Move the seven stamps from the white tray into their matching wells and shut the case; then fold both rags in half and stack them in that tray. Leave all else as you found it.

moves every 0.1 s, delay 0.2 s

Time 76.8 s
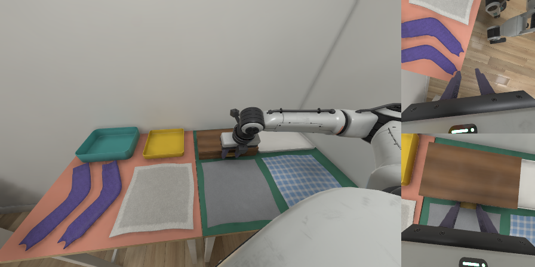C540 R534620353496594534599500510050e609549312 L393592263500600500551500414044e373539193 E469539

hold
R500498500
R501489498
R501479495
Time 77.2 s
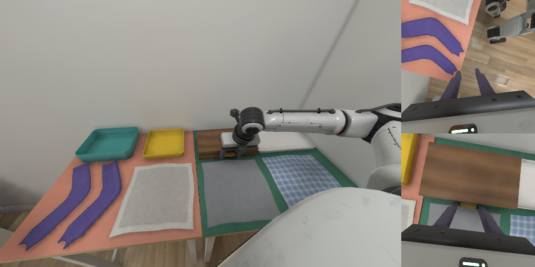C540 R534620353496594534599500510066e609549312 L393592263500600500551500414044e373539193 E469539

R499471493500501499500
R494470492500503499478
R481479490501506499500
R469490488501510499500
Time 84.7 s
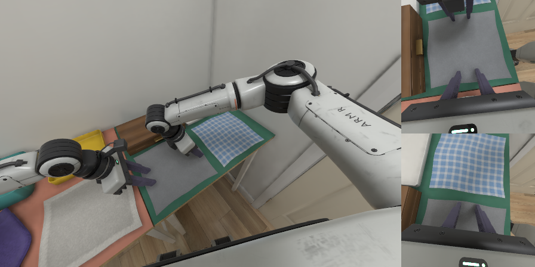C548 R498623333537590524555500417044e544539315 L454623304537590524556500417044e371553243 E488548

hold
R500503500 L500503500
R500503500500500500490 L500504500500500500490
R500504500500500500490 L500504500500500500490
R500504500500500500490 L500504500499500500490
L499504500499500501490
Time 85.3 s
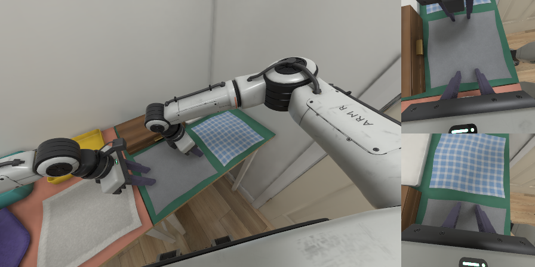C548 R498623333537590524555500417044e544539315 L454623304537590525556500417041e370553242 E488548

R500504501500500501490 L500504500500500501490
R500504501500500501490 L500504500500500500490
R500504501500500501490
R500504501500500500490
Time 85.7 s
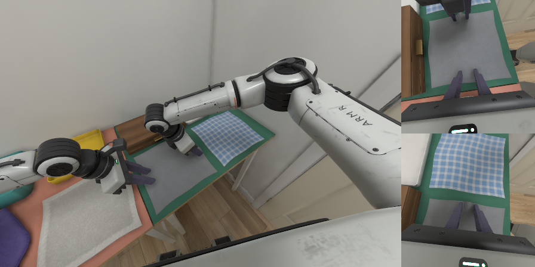C548 R498623333537590524555500417025e544539315 L455623304536590525556501417034e370553243 E488548

R500504501500500500490
hold
R500504501500500501492 L499504500499500501490
L499504500499500501490
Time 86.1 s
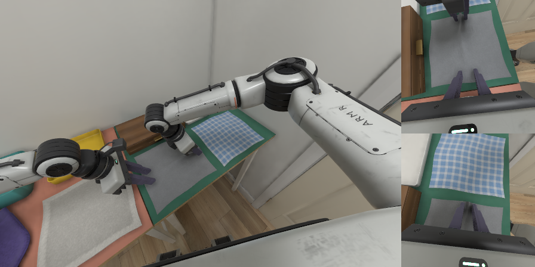C548 R498623333537590524555500417016e544539315 L455623304537589525556500417025e370553242 E488548

L499504500499500500490
L499504500500500500492
hold
hold
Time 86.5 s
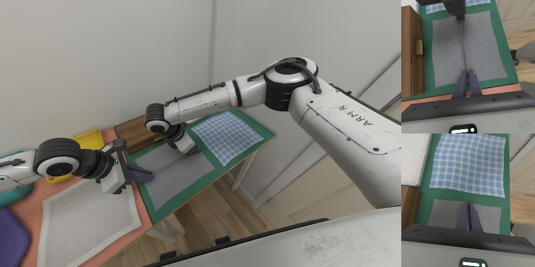C548 R498623333537590525555500417006e544539315 L454623305537590525556500417006e370553242 E488548

R500503501499500500495 L499504500499500500495
L499503500
R500502500 L499502500
hold
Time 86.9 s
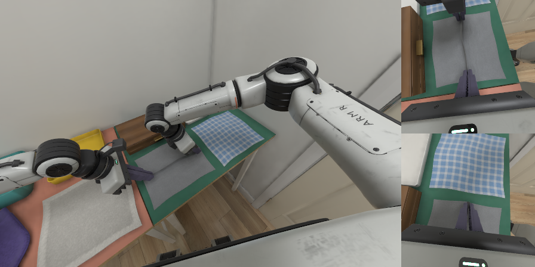C548 R498623333537590524555500417006e544539315 L455623305537589525555500417002e370553242 E488548

R500501501 L499501500
R500500501 L499500500
hold
R500499500 L500499500
R500497500 L500498500
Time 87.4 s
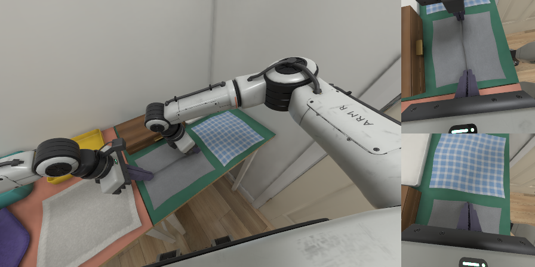C548 R498623333537590524555499417002e544539315 L454623304537590525555500417002e370553242 E488548

R501495500 L500495500
R501494500 L500493500
R500496500 L500495500
hold
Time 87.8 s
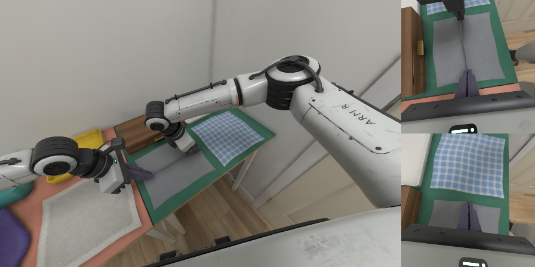C548 R498621333536590524556500417002e545538315 L455621304537590525555500417002e370552242 E488548

hold
R500492501 L500493500
R499482501 L499483501
R498468502 L498469502
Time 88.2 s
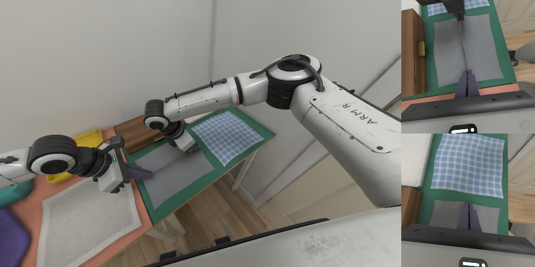C548 R498620333537590524555499417002e545537315 L455620304537590525555500417002e370552242 E488548

R498457503 L499457503499500501500
R498450503501500500500e503473497 L499451504
R499451504e501465494 L500451506
R501460510501500500500e503467493 L503460511501500501500
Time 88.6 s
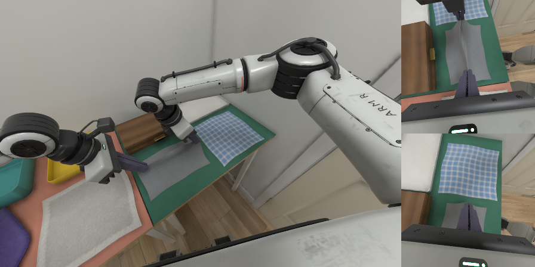C548 R497602334536590525556501417002e546528314 L454602306536590524556500417002e370545243 E488548

R505471518503500501500e508477495 L507471518503500502500
R512484530505500503500e518489499 L513484529505500503500
R517494539507499505500e525496502 L517494539507499504500
R519500548509499506500e528501503 L519500548509499506500
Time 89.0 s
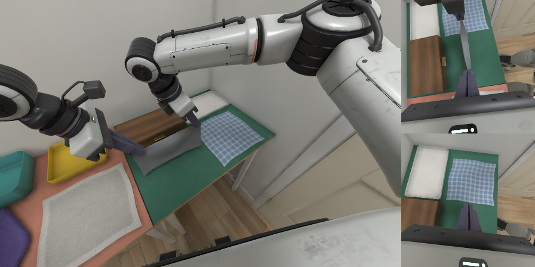C548 R499588342534590529556505417002e550517312 L457588314533590528555505417002e374540252 E488548

R517501554511499507500 L518501553511499508500
R516502557512499509500 L516501556512499508500e528496534
R515502558513499509500e526512503 L515502558513499508500e530495531
R514501559513499509500e522514502 L515501558514500509500
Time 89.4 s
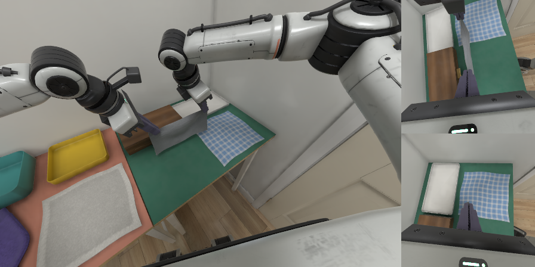C548 R507589365524587542555523420002e561519313 L465589336524588540555522419002e386539268 E488548

R514502559513499509500e519513501 L515501558514500509500
R515500559513499509500e517512501 L515500558514499509500
R515500559513499509500e514513501 L515501558514499509500
R514500559514499510500e511516502 L515501558514499509500
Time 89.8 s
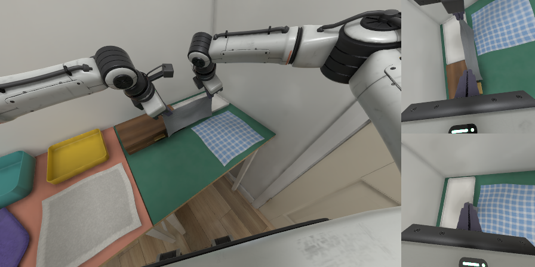C548 R514589390513581558552544427002e570524314 L472589361512581557551544426002e401537281 E488548

R514500558514499510500e508517502 L514500558514500509500
R512499556513499509500e501517502 L512500556514500509500
R509499554513500509500e493517503 L509500553513500508500
R501499548513500509500 L503500547513500508500
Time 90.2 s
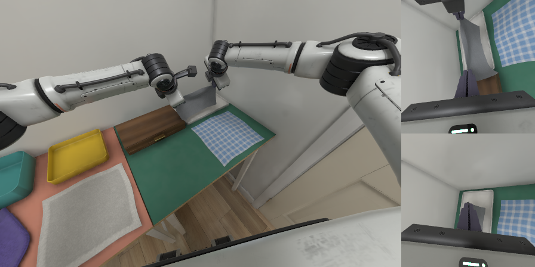C548 R520589415502569572545564437002e572531315 L478589385501570571544563437002e420539289 E488548

R495499541513499509500 L497499541513499508500
R491499533511499508500 L492500532512499508500
R488499525510499507500 L489500524510500507500
R487500518508500505500 L489501517507500505500
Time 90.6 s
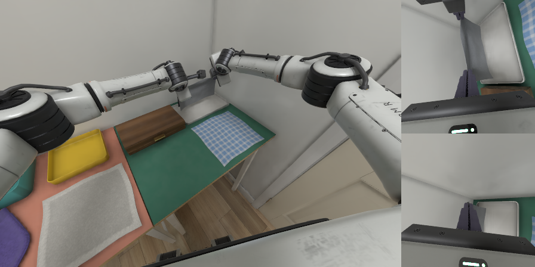C548 R521589432495557582538577448002e567538316 L479589402494558581538577448002e431542291 E488548

R489502512506500504500 L490502513505500504500
R492506508 L493507508504500502500
R496512505502500502500 L497512504502500501500
R498516502501500501500 L498516501
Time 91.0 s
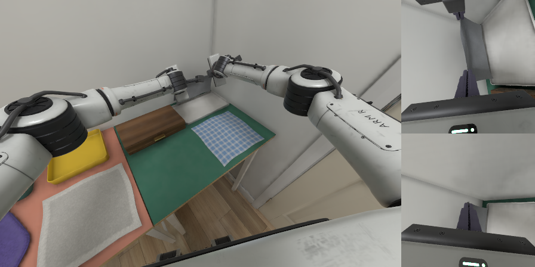C548 R517589439491548587532584457002e560544316 L475589409490549587532584456002e436545292 E488548

R501518499500500499500 L501518498
R505517493498500498500 L504519493498500498500
R509518488496500497500 L508517489496500497500
R513519484494500497500e519496501 L511518484494500496500e497501500
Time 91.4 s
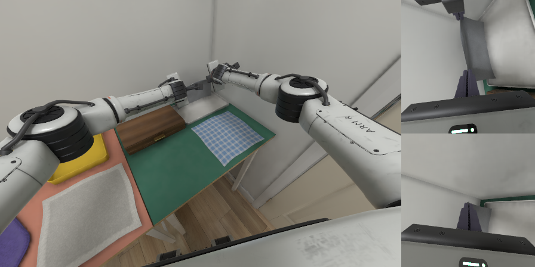C548 R517597439491549587533584456002e558549316 L475598408491549587533584456002e437550291 E488548

R514521481493500496500e520493500 L514521480493500496500
R516521480493500495500e521496499 L515521480493500495500
R516521480493500495500 L515521480493500495500
R516521480493500495500 L514520480493500495500
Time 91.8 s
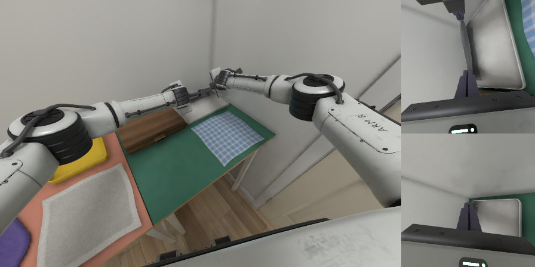C548 R522606431494557582538577449002e566547316 L481606400494558581538577448002e435551291 E488548

R515520481493500495500 L514521479493500495500
R514519482494500495500 L513520481494500496500
R513518484494500496500 L511517484495499496500
R511514488495500497500 L509513487495500497500
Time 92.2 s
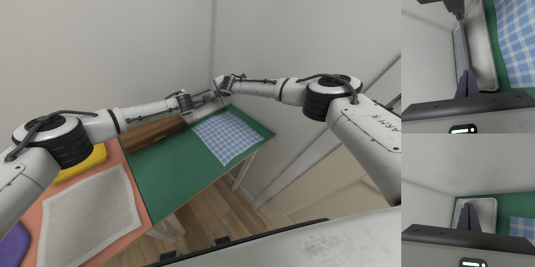C548 R529614423499565576543569442002e573547315 L487615392499565576543569441002e434554290 E488548

R507509492497500497500 L506509491496500498500
R504504496 L503504495
R502502499 L501502498
R501500500
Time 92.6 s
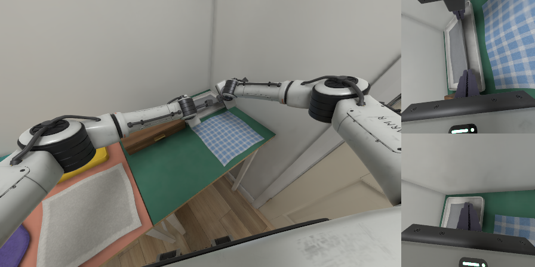C548 R532619419501568573546565439002e576548314 L489619388501569572545564438002e434556290 E488548

hold
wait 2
R500500500499501500518 L500500500500500500518
hold
R500500501500500500500
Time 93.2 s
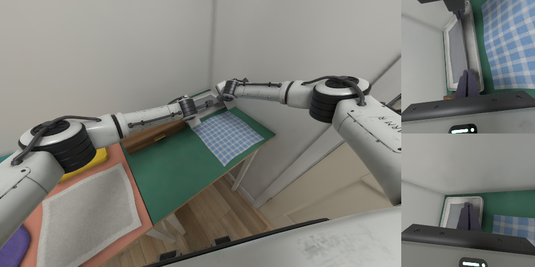C548 R532619419501568573546565439002e576548314 L490619388501569572545564438002e434556290 E488548

hold
hold
hold
R501496497e502493501 L502496497
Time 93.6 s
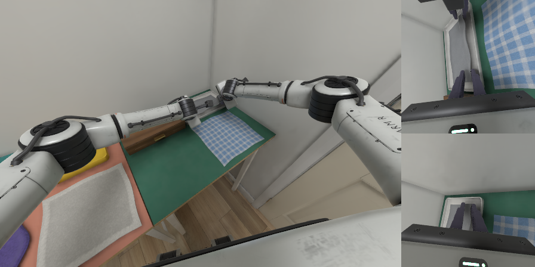C548 R532619419501569573545565438020e576548314 L489619388501569572545564438020e434556290 E488548

R503488494 L504488494
R506480491 L506480491e494486501
R509477487499500499500 L509476488499500499500
R512481481495501496524 L511481482495500496524
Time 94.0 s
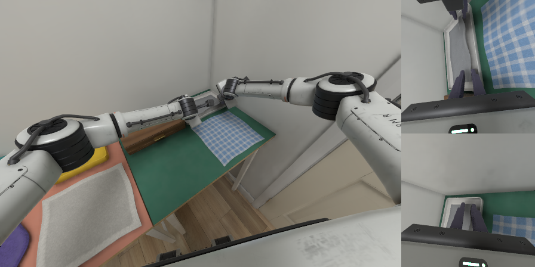C548 R533615417501569573545565439020e579543314 L491615386501569572545564438020e433553290 E488548

R515491472489501493500 L514491473490501493500
R519499462484502489500 L518499464485502489500
R525502453480502486500e505481497 L522502456480502486500
R527503447477502485500 L524503451478502485500
